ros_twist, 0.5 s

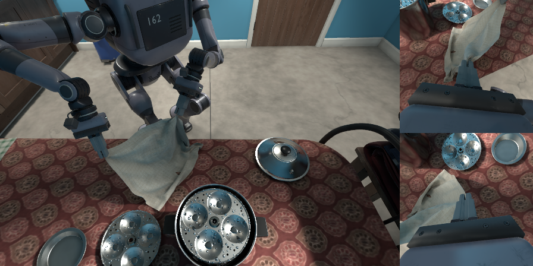R 388 -469 692, 46 -18 -87, -39 -92 -2, 2. L 418 -175 696, 21 -71 -67, -97 -24 -4, 3. Camera 873 -477 1211, -48 42 -77, 69 73 -3

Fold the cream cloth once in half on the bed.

right_twist: {linear: {x: -0.089, y: 0.054, z: 0.188}, angular: {x: 0.09, y: 0.20, z: -0.19}}
right_gripper: {position: 0.005}
left_twist: {linear: {x: 0.015, y: 0.050, z: 0.190}, angular: {x: 0.04, y: -0.13, z: -0.17}}
left_gripper: {position: 0.005}
